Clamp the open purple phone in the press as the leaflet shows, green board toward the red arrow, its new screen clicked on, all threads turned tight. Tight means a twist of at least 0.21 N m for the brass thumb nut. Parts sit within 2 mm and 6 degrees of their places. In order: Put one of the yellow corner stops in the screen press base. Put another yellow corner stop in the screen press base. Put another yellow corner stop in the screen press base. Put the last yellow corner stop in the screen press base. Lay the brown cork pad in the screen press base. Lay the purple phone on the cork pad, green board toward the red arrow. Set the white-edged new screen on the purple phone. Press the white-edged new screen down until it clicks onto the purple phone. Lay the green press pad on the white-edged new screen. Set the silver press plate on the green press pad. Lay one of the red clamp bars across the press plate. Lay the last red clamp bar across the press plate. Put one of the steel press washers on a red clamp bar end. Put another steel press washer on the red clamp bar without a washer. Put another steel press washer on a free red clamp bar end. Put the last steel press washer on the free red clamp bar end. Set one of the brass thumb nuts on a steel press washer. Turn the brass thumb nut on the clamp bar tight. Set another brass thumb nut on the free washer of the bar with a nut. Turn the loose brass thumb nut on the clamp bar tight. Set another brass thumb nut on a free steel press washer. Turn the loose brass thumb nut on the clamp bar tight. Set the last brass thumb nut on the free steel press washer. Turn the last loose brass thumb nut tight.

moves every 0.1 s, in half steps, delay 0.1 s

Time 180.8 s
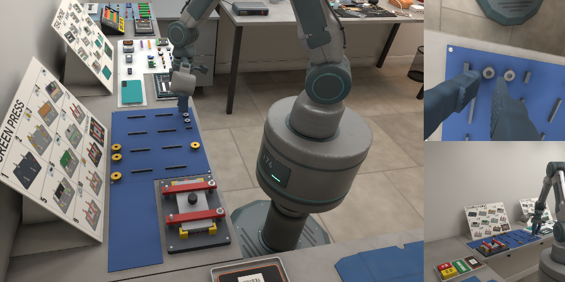C540 R483659474502598482513482403020e541521470

hold
hold
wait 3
R504498495
hold
hold
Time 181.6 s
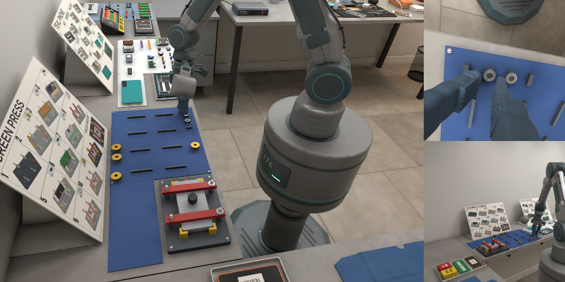C540 R483661474501598482513482403020e539522471

hold
R504502498501496498500
R504510498501494498500
R504518498501494498500
R506520499500496500500
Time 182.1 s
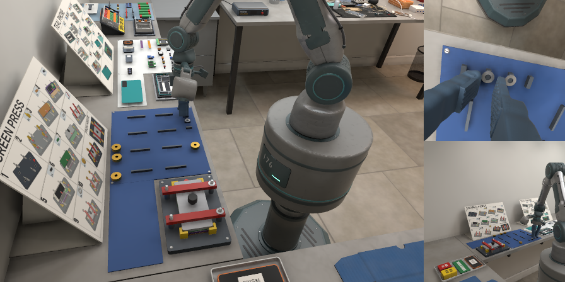C540 R484662474503598483516482403020e538523470

R506516499
R503510500
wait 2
R503500500
R504500501
hold
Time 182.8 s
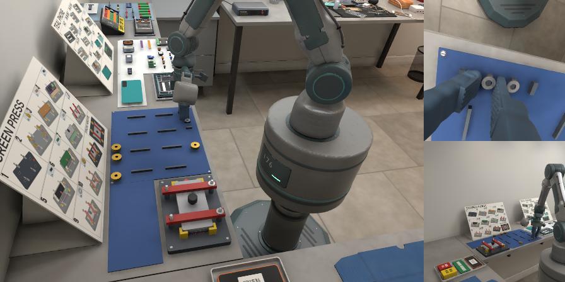C540 R484665474503598483517482403020e535524471

hold
R506500499502500501494
hold
hold
hold
hold
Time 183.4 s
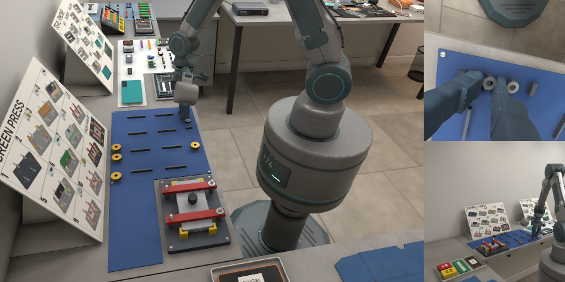C540 R484665474502599483517483403017e536524471

hold
R503488500
R503472500
R500440500500500500500
R501416496
R501410483
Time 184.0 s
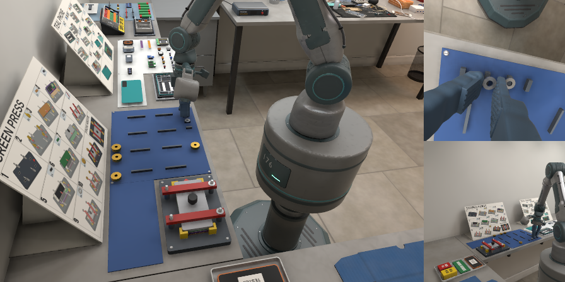C540 R484660474503599483517483403017e540521470

R500420462
R495446432498498499500
R495470407
R494488388497498500500
R494494381497498500500
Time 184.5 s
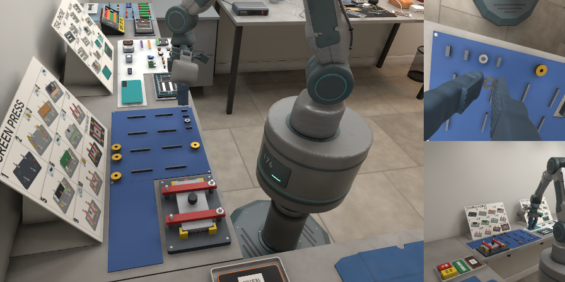C540 R484643461503599483518483403017e551515462

R494498378
R493500380496498499500
R494498378
R494498378494498501500
R492498377
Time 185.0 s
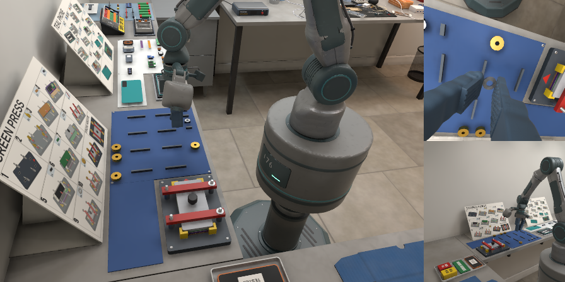C540 R482643431504598482519482404017e549516451

R492500377496498502500
R492500377
R494500378494498501500
R493502383
R493508390496498499500
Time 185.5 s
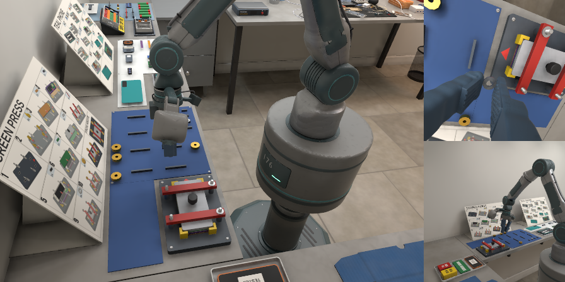C540 R481643399504598480521480404017e546519439

R494522414497498500500
R496536441
R498536470
R500526490
R503512500
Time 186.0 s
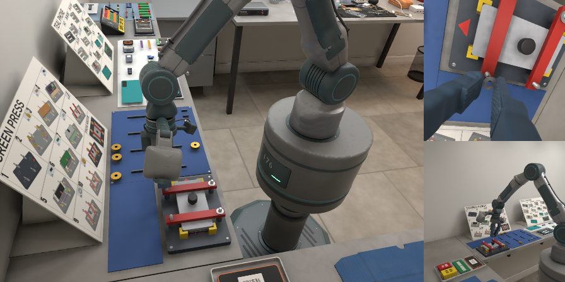C540 R480649379504598479522479405017e540525429

hold
hold
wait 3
R500498503
hold
R500498503
